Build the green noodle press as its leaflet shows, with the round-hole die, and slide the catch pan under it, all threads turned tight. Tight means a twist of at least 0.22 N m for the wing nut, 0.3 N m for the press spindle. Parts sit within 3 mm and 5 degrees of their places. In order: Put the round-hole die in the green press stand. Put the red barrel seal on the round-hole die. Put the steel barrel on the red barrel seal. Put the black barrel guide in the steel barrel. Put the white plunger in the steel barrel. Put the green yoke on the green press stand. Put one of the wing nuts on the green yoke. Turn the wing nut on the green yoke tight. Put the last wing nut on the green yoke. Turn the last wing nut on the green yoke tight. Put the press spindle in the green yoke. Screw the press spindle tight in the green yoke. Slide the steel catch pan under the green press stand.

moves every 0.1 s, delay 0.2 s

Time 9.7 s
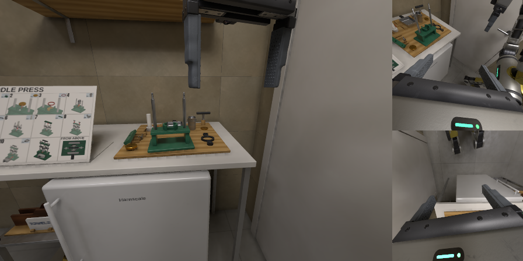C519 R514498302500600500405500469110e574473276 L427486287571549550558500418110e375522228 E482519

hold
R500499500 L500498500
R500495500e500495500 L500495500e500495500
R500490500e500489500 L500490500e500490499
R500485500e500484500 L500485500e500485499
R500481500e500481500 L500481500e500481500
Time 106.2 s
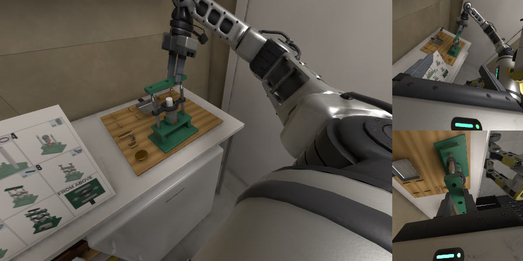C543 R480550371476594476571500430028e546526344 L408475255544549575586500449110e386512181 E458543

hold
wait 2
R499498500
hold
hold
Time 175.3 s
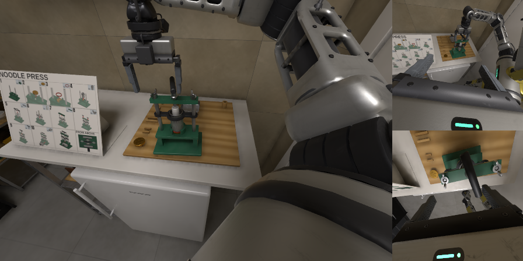C543 R475546347500600500600500496110e548502339 L408475255544549575586500449110e386512181 E458543

R509500511
R503501504
hold
R500500500
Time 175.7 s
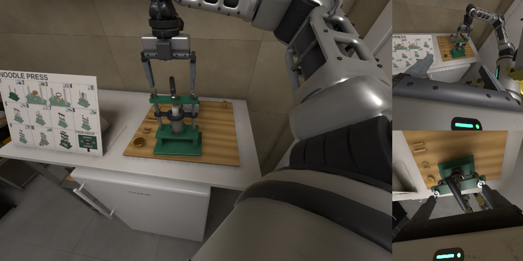C543 R482546353500600500600500496110e552504339 L408475255544549575586500449110e386512181 E458543

R500500500500500500460
R500500500500500500460
R500500500500500500460
R500500500500500500460
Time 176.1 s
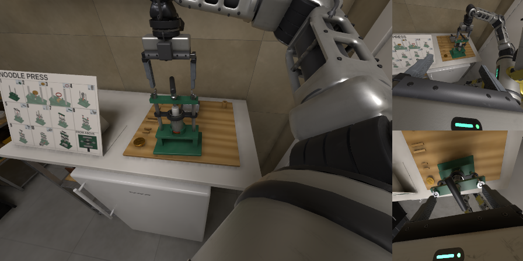C543 R482546353500600500600500496092e552504339 L408475255544549575586500449110e386512181 E458543

R500500500500500500460
R500500500500500500473
hold
hold
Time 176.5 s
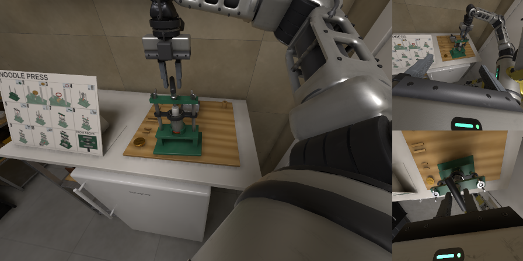C543 R482546353500600500600500496017e552504339 L408475255544549575586500449110e386512181 E458543

R500500500500503500500
R500499500500519500494
R500499500500536500500e501495498
R500499500500541500500
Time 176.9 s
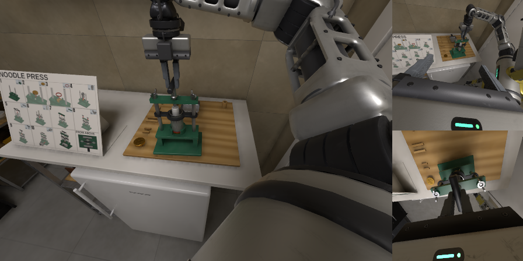C543 R482546353500600500600500491015e552504339 L408475255544549575586500449110e386512181 E458543

R500499500500537500500
R500499500500531500500
R500499500500525500500
R500499500500520500500
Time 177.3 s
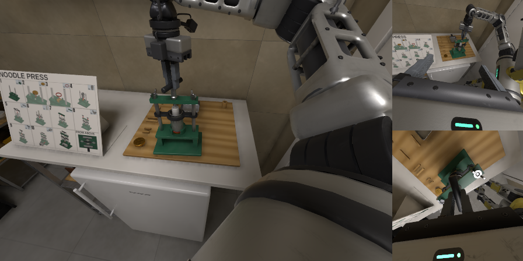C543 R482546353500600500581500441016e552502339 L408475255544549575586500449110e386512181 E458543

R500499500501516500500
R500499500501512500500
R500499500500508500500
R500499500500505500504
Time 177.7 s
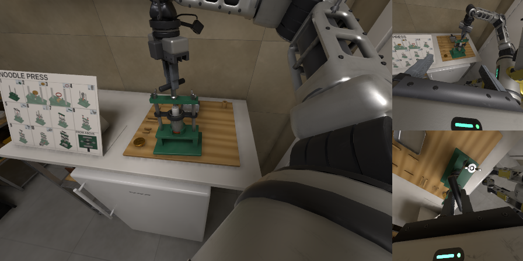C543 R482546353500600500563500422016e552502338 L408475255544549575586500449110e386512181 E458543

R500499500500505500500
R500499500500505500500
R500499500500505500500
hold
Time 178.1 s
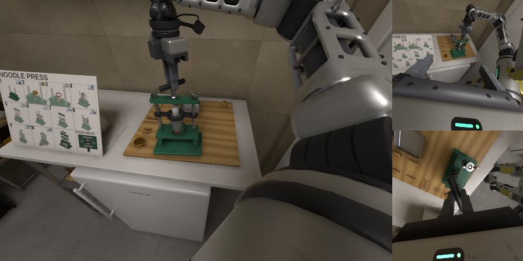C543 R482546353500600500559500419017e552502338 L408475255544549575586500449110e386512181 E458543

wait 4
R500498500
hold
hold
R500498500500506500500
R500498500500510500500e501495498
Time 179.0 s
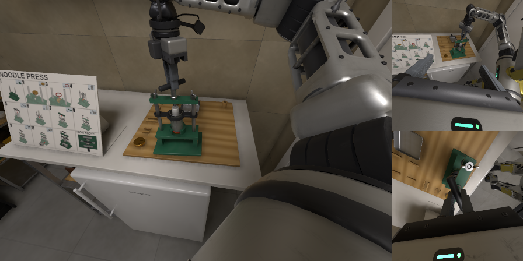C543 R482546353500600500557500418017e552502338 L408475255544549575586500449110e386512181 E458543

R500498500500512500490
R500498500500512500500
R500499500500510500500
R500500500500499500500
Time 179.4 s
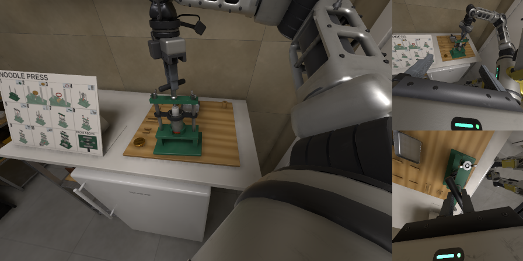C543 R482546353500600500548500412020e552501338 L408475255544549575586500449110e386512181 E458543

hold
hold
hold
hold
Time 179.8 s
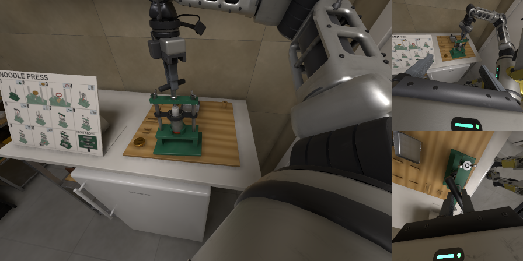C543 R482546353500600500550500413019e552501338 L408475255544549575586500449110e386512181 E458543

R500500500500503500540
R500500500500503500540
R500500500500501500540
R500500500500500500540
R500500500500500500536
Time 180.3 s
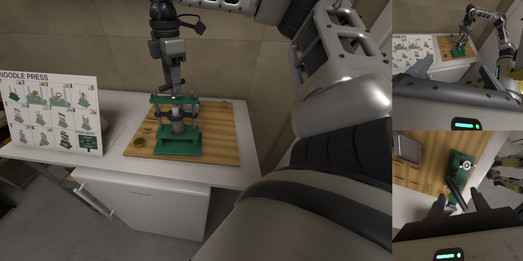C543 R482546353500600500549500413074e552501338 L408475255544549575586500449110e386512181 E458543

hold
R500499500
R501488500
R502475502501498500500
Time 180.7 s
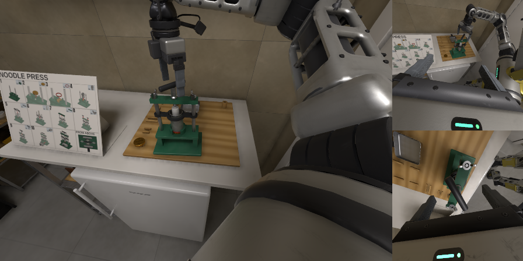C543 R482546353500600500548500413110e552501338 L408475255544549575586500449110e386512181 E458543

R512480512503495500500
R524497525505492500500
R529515533508489502500
R527527533512487503500
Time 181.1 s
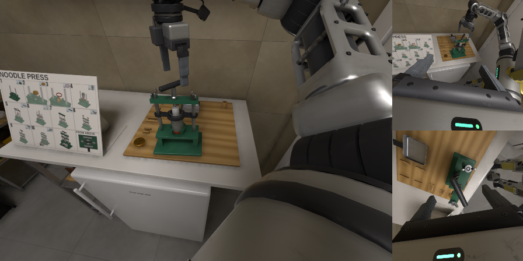C543 R487540358500600504554504416110e555500337 L408475255544549575586500449110e386512181 E458543

R522532532514485503500
R517531531514484502500
R511532533513482501500
R507534536510480500500e510514499
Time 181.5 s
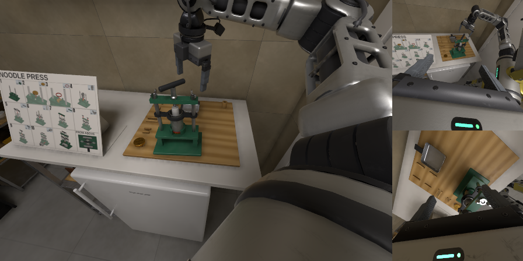C543 R497552372493597522570520432110e568510336 L408475255544549575586500449110e386512181 E458543

R502536537506479496500e497507503
R497536537503479491500
R492536537501481487500
R489535537501483486500
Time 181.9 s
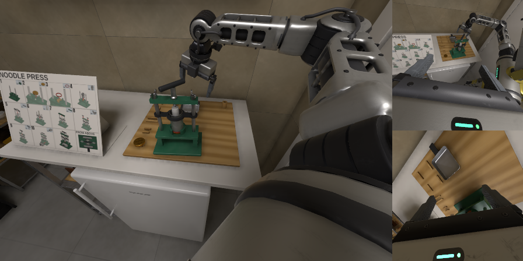C543 R498568388491595528589521459110e566514338 L408475255544549575586500449110e386512181 E458543

R488537535503485488500
R489539533504487490500
R492538528504490493500
R495536523503492495500
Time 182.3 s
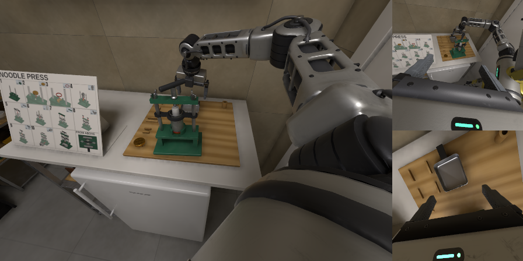C543 R494584403501595531598505481110e549518343 L408475255544549575586500450110e386512181 E458543

R497530516502495497500
R498523511502497499500
R499513506
R499505502
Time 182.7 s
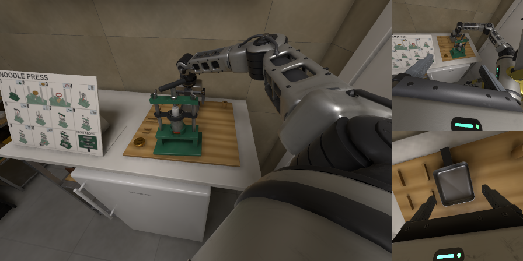C543 R493597410504594534599500490110e541525344 L408475255544549575586500450110e386512181 E458543

R499501500500500500500
hold
hold
R498507503500499500500
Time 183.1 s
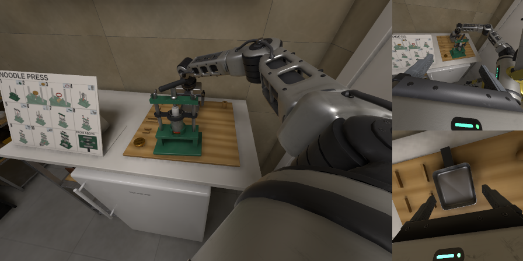C543 R492598411504594534600500490110e540526344 L408475255544549575586500449110e386512181 E458543

R496517506500497500500
R496521508
R498519507
R500511504
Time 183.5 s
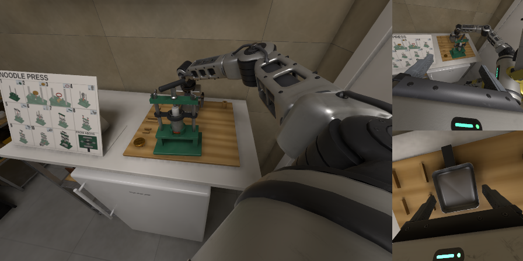C543 R491604413503594534600500493110e536529344 L408475255544549575586500449110e386512181 E458543

hold
hold
R500500500500500500460
R500500501500500500460
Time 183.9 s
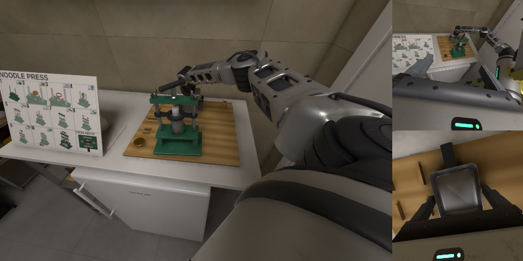C543 R491607414503594534600500493110e534531344 L408475255544549575586500449110e386512181 E458543

R500500500500500500490
R500500500500500500490
R500500500500500500490
R501493497500495500500
R502484493500489500500
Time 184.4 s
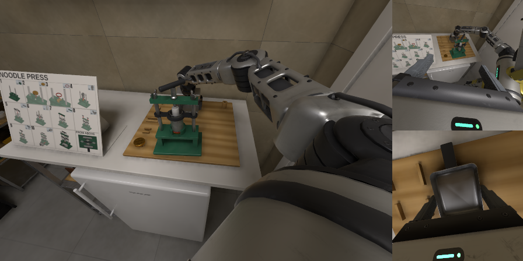C543 R491607414503594534600500493099e534532344 L408475255544549575586500449110e386512181 E458543

R506482490500482500500
R510487488500477500500e533487498
R512492488500474500500
R512495490499473500500
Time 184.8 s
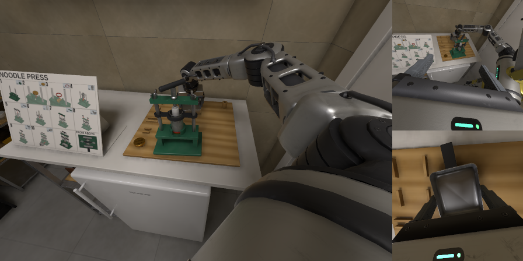C543 R494601410494594534598499517099e546526344 L408475255544549575586500449110e386512181 E458543

R510497491499473500500
R509498491500473500500
R509498492500473500500
R509498492500473500500
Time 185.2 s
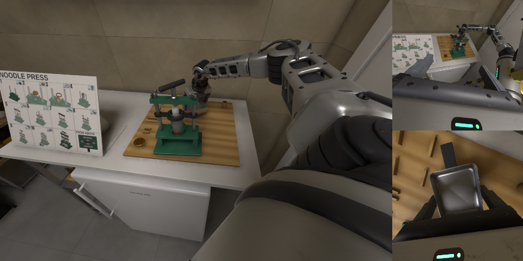C543 R498599406482594529584500555099e557526342 L408475255544549575586500449110e386512181 E458543

R508498493500473500500
R508499493500472500500
R508499492500472500500
R508499493500473500500
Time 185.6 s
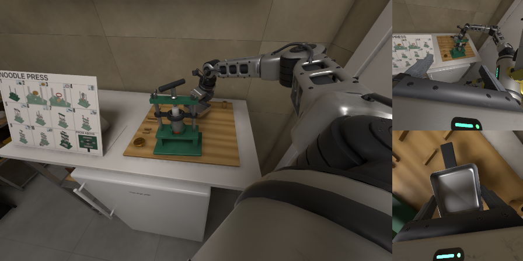C543 R502599403472594519555500583099e563528340 L408475255544549575586500449110e386512181 E458543

R507499493500473500500
R508499493500473500500
R508499493500473500500
R508499492500473500500
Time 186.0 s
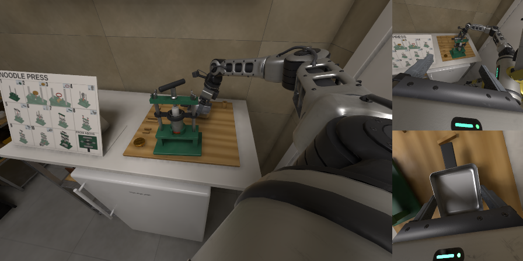C543 R505598400467594506518500598099e565530340 L408476255544549575586500449110e386512181 E458543

R508499492500473500500
R509499493500473500500
R509500493500473500500e492498503
R509499493500473500500e491499503
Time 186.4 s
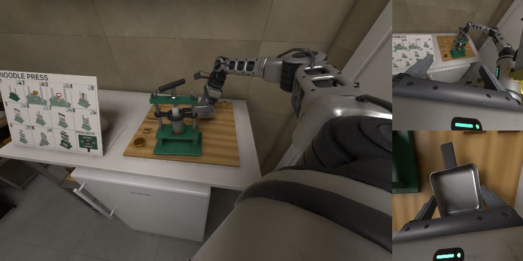C543 R509598397467594493478500598099e563531340 L408475255544549575586500449110e386512181 E458543

R510499493500473500500e492501502
R511500492500472500500
R511500492500472500500
R512500492500473500500
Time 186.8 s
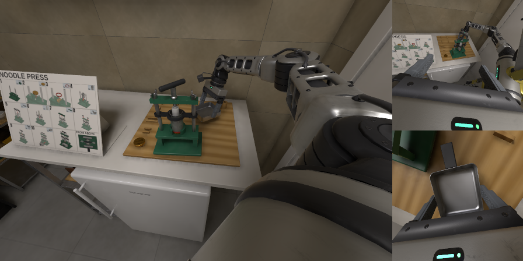C543 R513598394472594480441500581099e560531341 L408475255544549575586500449110e386512181 E458543

R512500491500473500500
R514501491500473500500
R516502491500473500500
R516502490500473500500
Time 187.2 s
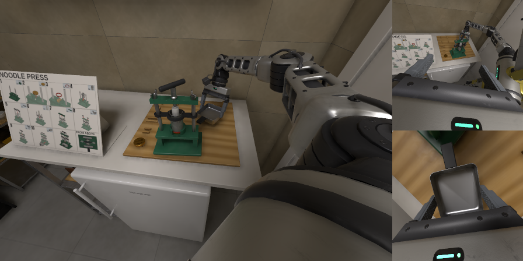C543 R518598390482594471414499551099e558532342 L408475255544549575586500449110e386512181 E458543

R516504489500475499500
R515506489500478499500
R511510491499483500500
R506512493499488500500
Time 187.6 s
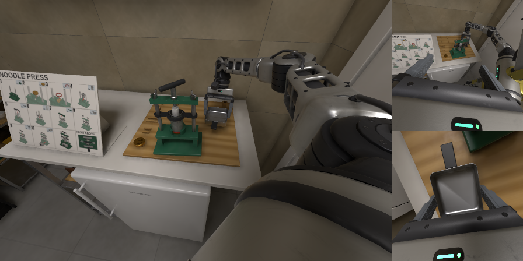C543 R525600386495594467401500516099e560532341 L408475255544549575586500449110e386512181 E458543

R502509495500493500500
R500503498
hold
hold
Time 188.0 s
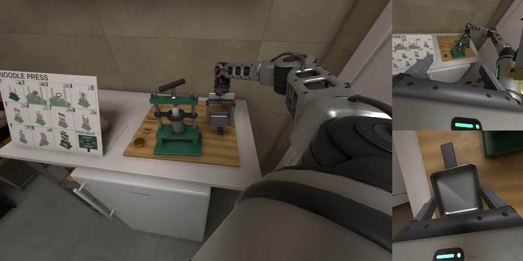C543 R527604383499594466400500504099e561533341 L408475255544549575586500449110e386512181 E458543

hold
hold
hold
R499500500
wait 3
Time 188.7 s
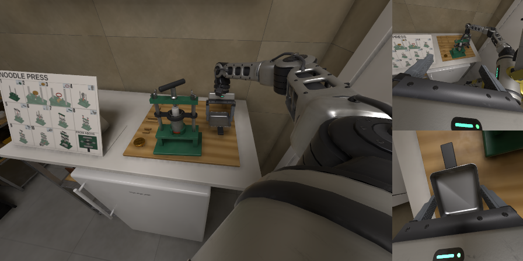C543 R526604383498594466400500504099e561533341 L408475255544549575586500449110e386512181 E458543

R500500500
R501502499498499500500
R501503499
R500503500
R499503500
R500503500
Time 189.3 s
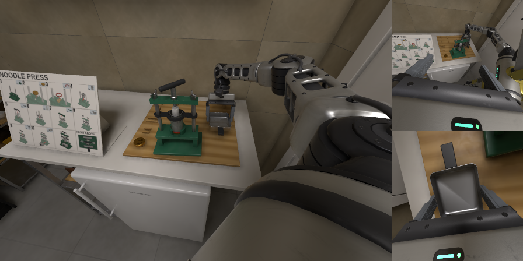C543 R527605383499593464400500504099e559534341 L408475255544549575586500449110e386512181 E458543

R500503500
R500503500
R500502500
hold
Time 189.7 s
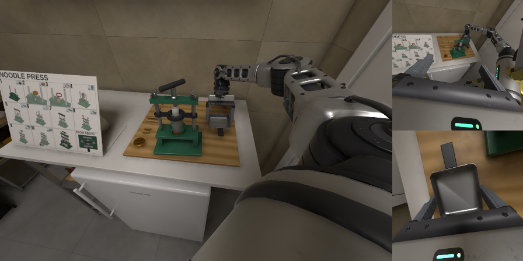C543 R527606383499593464400500503099e559534341 L408475255544549575586500449110e386512181 E458543

hold
R500501499499500500511
hold
R500501500
hold
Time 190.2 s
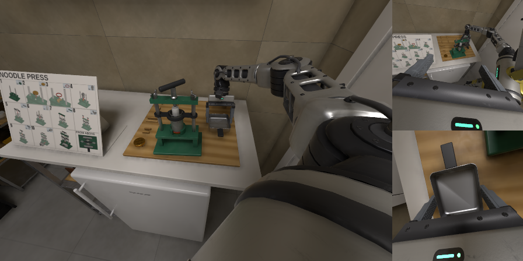C543 R527607383498593464400500503110e559534341 L408475255544549575586500449110e386512181 E458543

R500496498501500500500
R500485494505500500500
R500478489509500499500
R500481483513500499500
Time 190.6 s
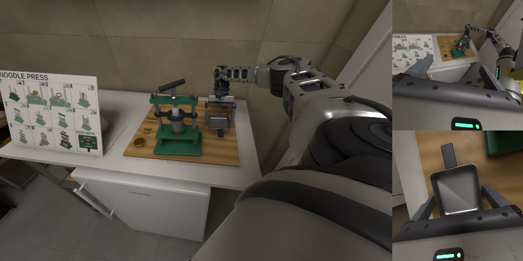C543 R527606383498594465400500503110e563533340 L408475255544549575586500449110e386512181 E458543

R499488480516500499500
R499492481517500500500
R499494483517500500500
R499495484517500499500
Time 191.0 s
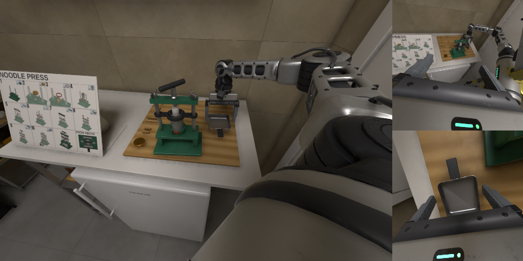C543 R526598376500599486400500503110e579529333 L408475255544549575586500449110e386512181 E458543

R499495484517500499500
R499495483517500500500
R499495481516500500500
R499497478515500499500
